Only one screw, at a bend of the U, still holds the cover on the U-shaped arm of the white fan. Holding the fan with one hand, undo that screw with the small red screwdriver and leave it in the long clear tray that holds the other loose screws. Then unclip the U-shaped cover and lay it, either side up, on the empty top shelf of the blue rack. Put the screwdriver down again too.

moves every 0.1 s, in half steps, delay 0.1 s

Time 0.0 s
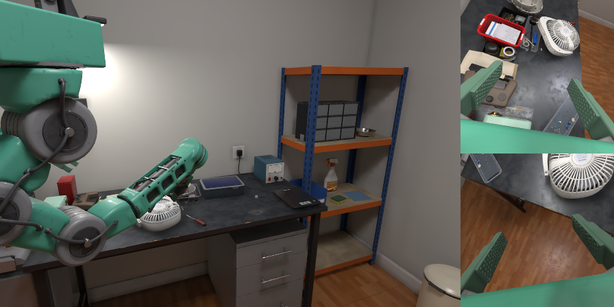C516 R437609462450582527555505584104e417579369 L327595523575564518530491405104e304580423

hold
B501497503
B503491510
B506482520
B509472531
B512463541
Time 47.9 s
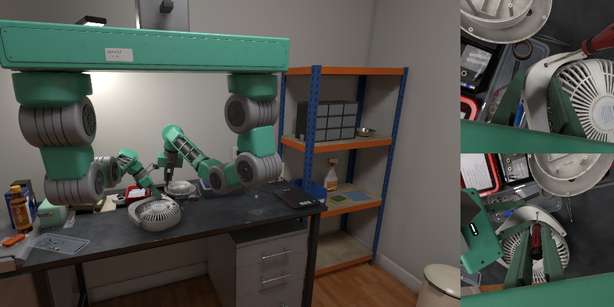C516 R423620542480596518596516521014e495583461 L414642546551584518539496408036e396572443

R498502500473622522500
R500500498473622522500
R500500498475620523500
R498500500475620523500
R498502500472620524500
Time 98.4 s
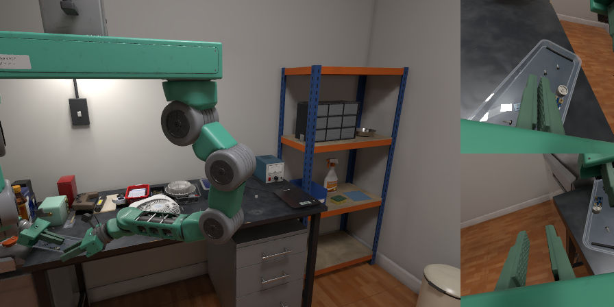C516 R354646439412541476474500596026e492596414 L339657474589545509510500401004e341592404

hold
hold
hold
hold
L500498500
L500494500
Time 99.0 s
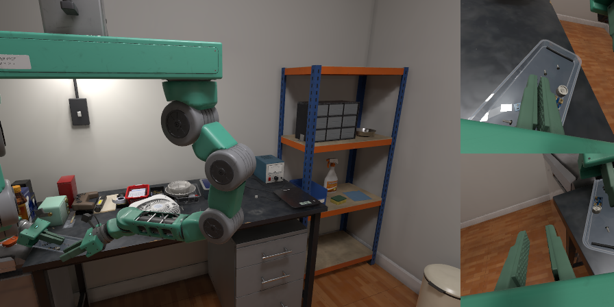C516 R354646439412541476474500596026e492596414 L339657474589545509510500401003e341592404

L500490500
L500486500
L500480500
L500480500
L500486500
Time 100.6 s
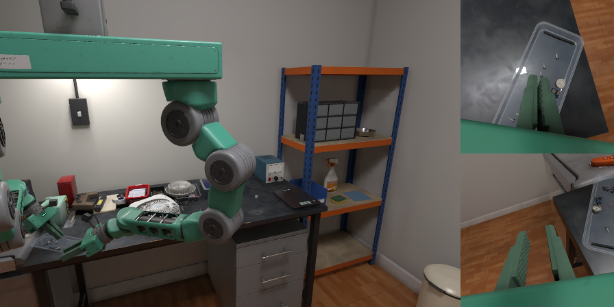C516 R354646439412541476474500596026e492597414 L336653474555584503490510401003e354595393

L484506500510522570500
L482508500513522568500
L482508500511522566500
L484506500510520560500
L488506500506514545500
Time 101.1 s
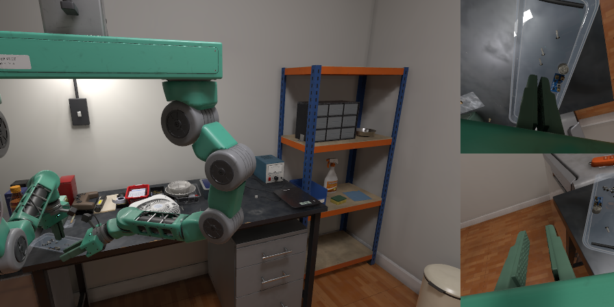C516 R354646439412541476474500596026e492597414 L333655474498600507466506406003e362599379

L490512501504508529500
L494518501502504514500
L498522500
L500518500
L500512500
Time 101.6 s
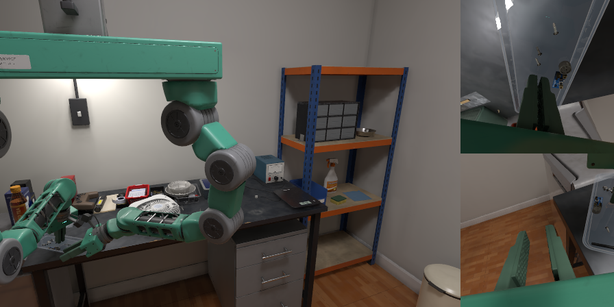C516 R354646439412541476474500596026e492597414 L331659474475596512457500409003e363600374

hold
hold
L500502498500498500510
L500502498500498500504
hold
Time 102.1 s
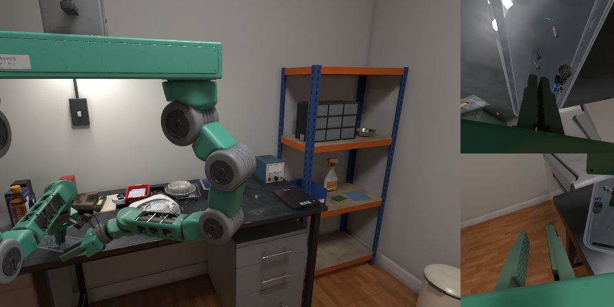C516 R354646439412541476474500596026e492596414 L331660474475596512458500409003e363601373

hold
L500500500
hold
hold
hold
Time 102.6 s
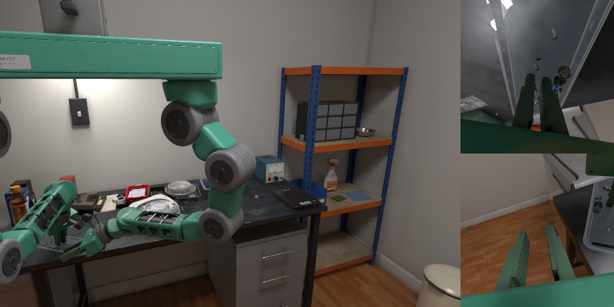C516 R354646439412541476474500596026e492597414 L331660474475596512458500409010e363601373

hold
hold
L500492500
L500486500
L500478500500500498500
L502476500499498494500
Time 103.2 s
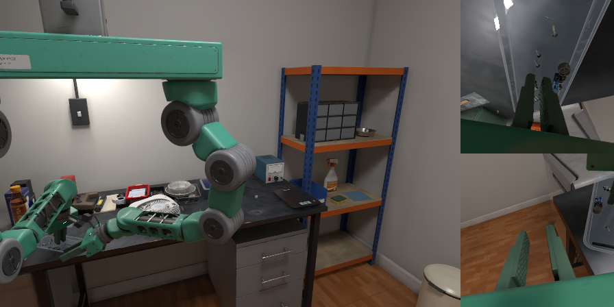C516 R354646439412541476474500596026e492596414 L331658474475596512458500409010e363600373

L506482499499492478500
L514490500498486459500
L518494499494478443500
L522490499491474434500
L523490497492472428500
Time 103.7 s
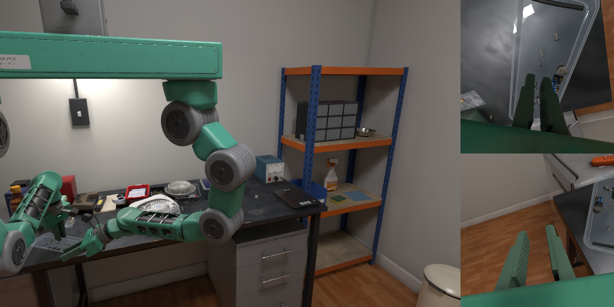C516 R354646439412541476474500596026e492596414 L334655474505600508471509405010e363599379

L522490499494470426500
L522492499494470426500
L522490501494472428500
L520490501494472426500
L518492502494472428500
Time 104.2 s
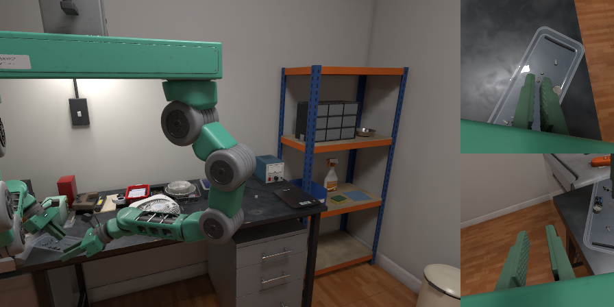C516 R354646439412541476474500596026e492596414 L339652473562578511504511401010e356595389

L514494502495476437500
L512496502495480447500
L508508501496488467500
L504520499498494486500
L502522500
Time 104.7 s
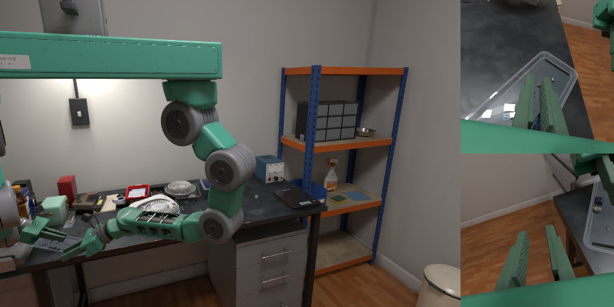C516 R354646439412541476474500596026e492596414 L342652474587545521523500403010e349593395

L500518500500500500500
L500512500
hold
hold
hold
L500502500
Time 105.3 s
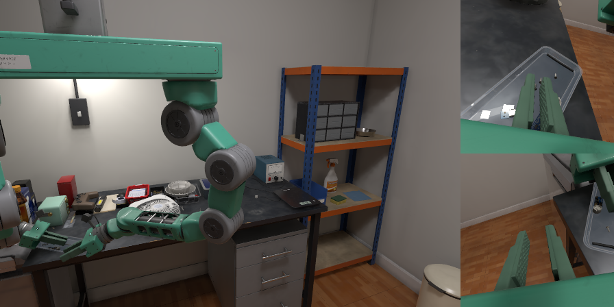C516 R354646439412541476474500596026e492596414 L342656474587545521523500403010e348594396

hold
L500504500
hold
hold
hold
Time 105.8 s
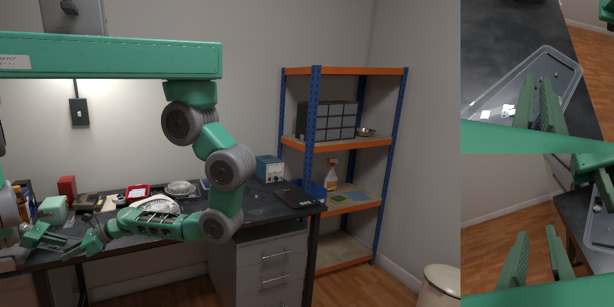C516 R354646439412541476474500596026e492597414 L342656474587545521524500403010e348594396

hold
L500502500
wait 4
L500500500500500500490
hold
hold
hold
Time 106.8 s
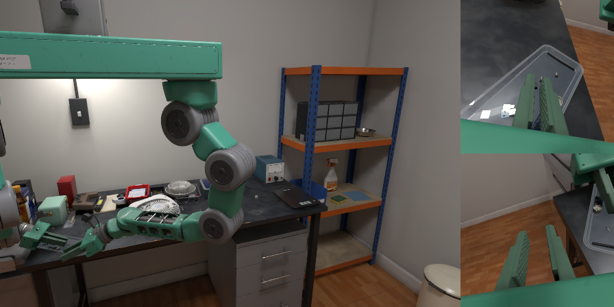C516 R354646439412541476474500596026e492597414 L342657474587545521524500403009e348594396

hold
hold
hold
hold
hold
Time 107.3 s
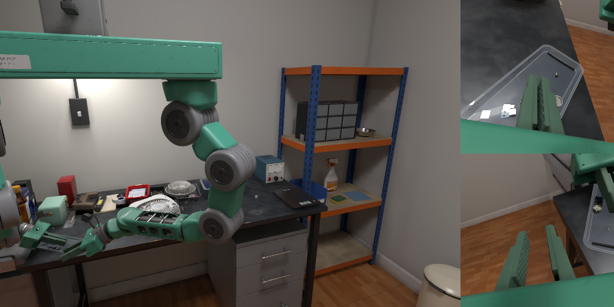C516 R354646439412541476474500596026e492597414 L342657474587545521524500403004e348594396

hold
L500498500
L500496500
L500490500
L500484500
L500480500
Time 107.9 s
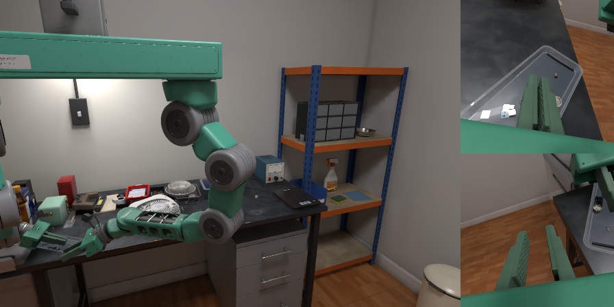C516 R354646439412541476474500596026e492597414 L342656474587545521524500403003e348594396

L500480498
L500488498
L500496500
hold
hold
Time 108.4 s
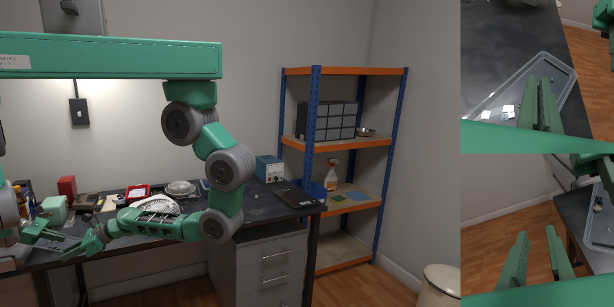C516 R354646439412541476474500596026e492597414 L342652473587545521524500403003e349593395

hold
L498502500496500516500
L496504499491500533500
L494504499487500553500
L490506497485500565500
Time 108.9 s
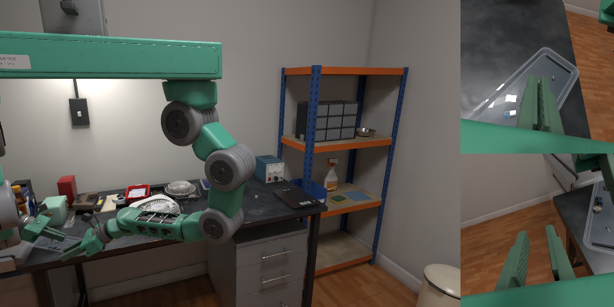C516 R354646439412541476474500596026e492597414 L341653473579558519524500403003e351593393

L488506496484502572500
L486508496481502576500
L484506498481500578500
L480506497481500578500
L480508495481500576500
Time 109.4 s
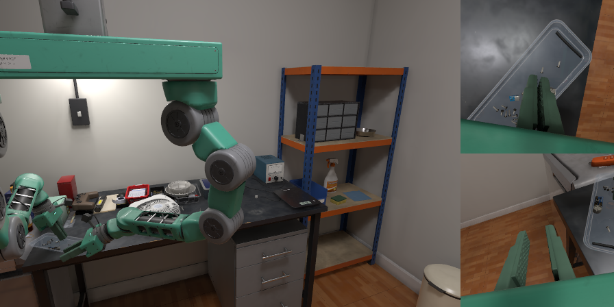C516 R354646439412541476474500596026e492597414 L338654473527596506523500403003e361593384

L480510495482500572500
L484510496486500561500
L488510498489500547500
L492516499494500525500
L496520499499500510500
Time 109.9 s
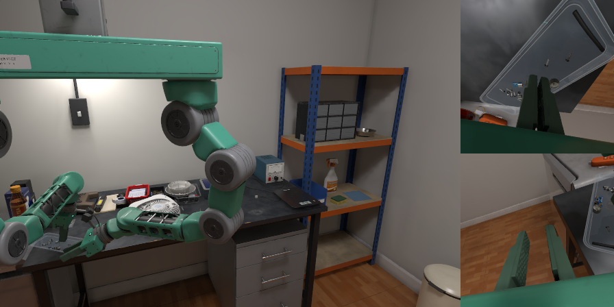C516 R354646439412541476474500596026e492596414 L335657472475597494523500403003e362594382

L498518500
L500514498
hold
L500502500
hold
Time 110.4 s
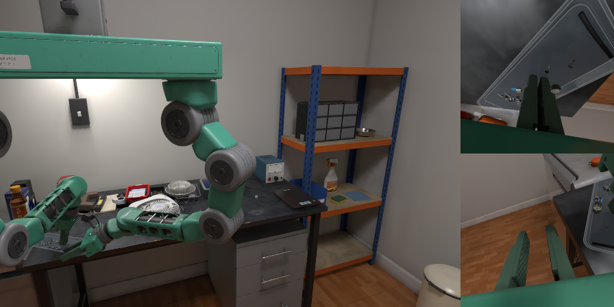C516 R354646439412541476474500596026e492596414 L334660472473596494523500403003e362595382

hold
L500502500500500500510
L500502500500500500504
hold
hold
hold
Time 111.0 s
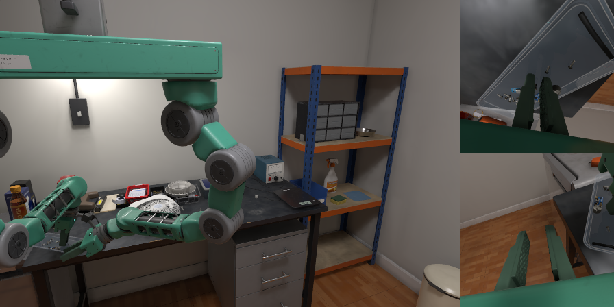C516 R354646439412541476474500596026e492597414 L334660472474596494523500403010e362595382

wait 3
L500492500
L500484500
L500478500501500496500
L504476501501500490500
L510482501506500473500
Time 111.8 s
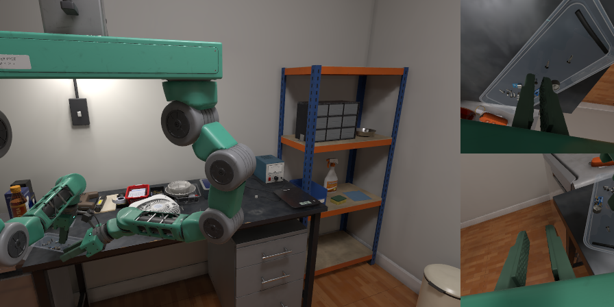C516 R354646439412541476474500596026e492597414 L334657472475597494523500403010e362594382

L516488502511500451500
L520492501515500433500
L524490501519500424500
L526490502519500420500
L526488504519500418500
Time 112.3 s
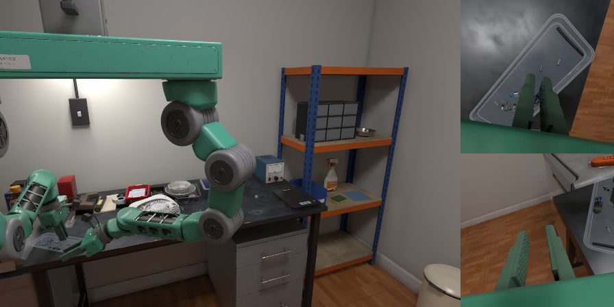C516 R354646439412541476474500596026e492597414 L339654472525597506523500403010e362593381

L524490503519500418500
L522490503519500420500
L520492501518500426500
L514494500517500438500
L510504501510500459500
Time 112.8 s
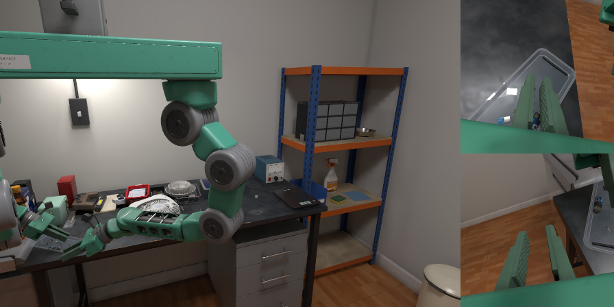C516 R354646439412541476474500596026e492596414 L345652472580557519523500403010e354591390

L506516501505500478500
L504522501
L502520498
L500512500
hold
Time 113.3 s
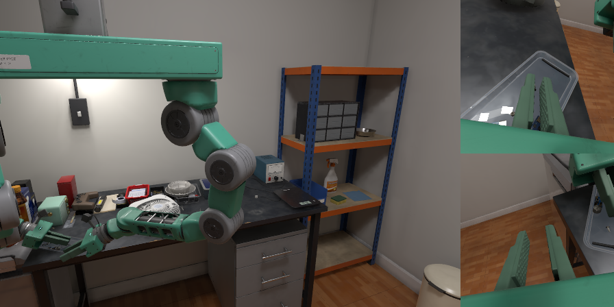C516 R354646439412541476474500596026e492596414 L346655472587544520523500403010e350592395

Le507516493
hold
hold
hold
L500502500
L500504500
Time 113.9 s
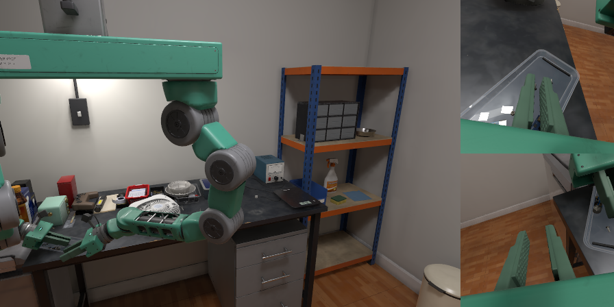C516 R354646439412541476474500596026e492597414 L346656473587544520523500403010e350593394

L500504500
L500502500
L500502500
hold
hold
hold
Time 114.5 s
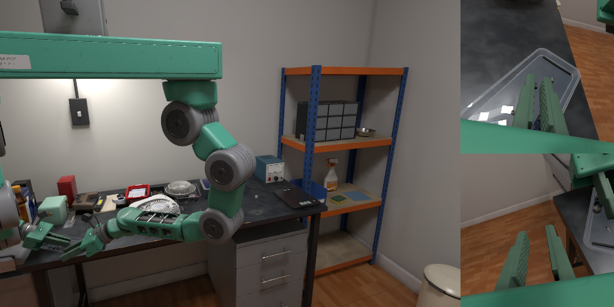C516 R354646439412541476474500596026e492597414 L346656473587545520523500403010e350593395

L500500500500500500490
hold
hold
hold
hold
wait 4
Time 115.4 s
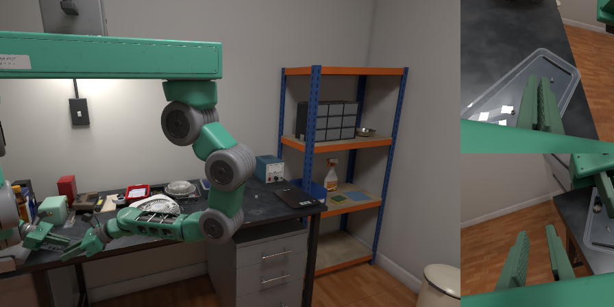C516 R354646439412541476474500596026e492597414 L346656473587545520523500403004e350593395

hold
hold
hold
L500498500
L500496500
L500490500
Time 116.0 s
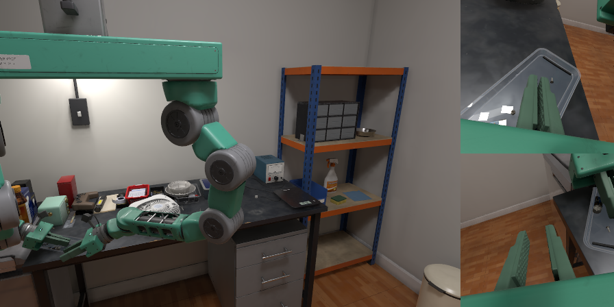C516 R354646439412541476474500596026e492597414 L346656473587545520523500403003e350593395

L500484500
L500480500
L500482500
L500486500
hold
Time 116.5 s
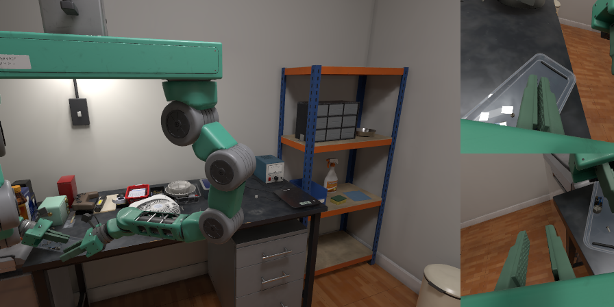C516 R354646439412541476474500596026e492597414 L346653473587545520523500403003e350592394

hold
hold
L498502500496500516500
L496504499491500533500
L494506499487500553500
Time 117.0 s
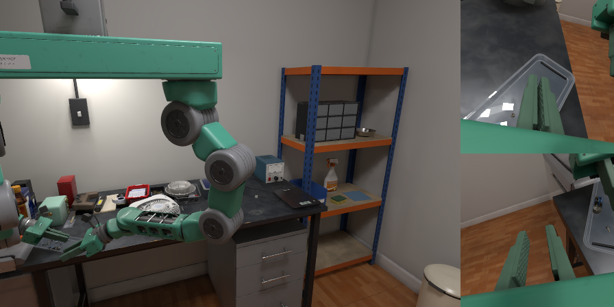C516 R354646439412541476474500596026e492597414 L345652473584551520523500403003e351592393

L492506497485500565500
L488506498484500572500
L486506498483500576500
L484508498481500576500
L482506498481500576500
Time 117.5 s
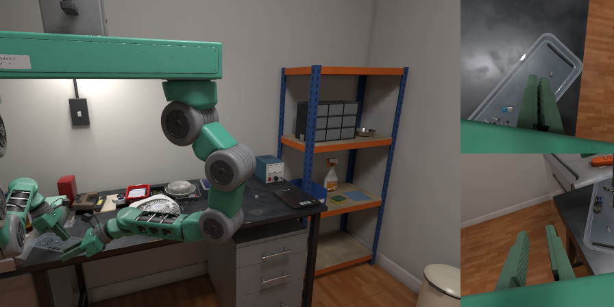C516 R354646439412541476474500596026e492597414 L343654472540591509523500403003e361592383

L480508497481500576500
L480508497484500574500
L484510498486500561500
L488508498489500547500
L492516499494500527500
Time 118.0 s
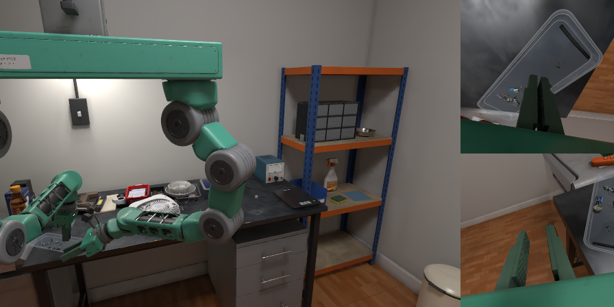C516 R354646439412541476474500596026e492597414 L339656472481598495523500403003e362592380

L496522499
L498520498
L500514498
hold
hold
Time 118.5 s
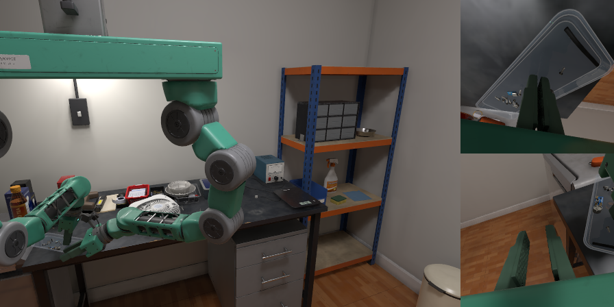C516 R354646439412541476474500596026e492596414 L338660471473596494523500403003e362593381

hold
hold
L500500500500500500510
L500500500500500500504
hold
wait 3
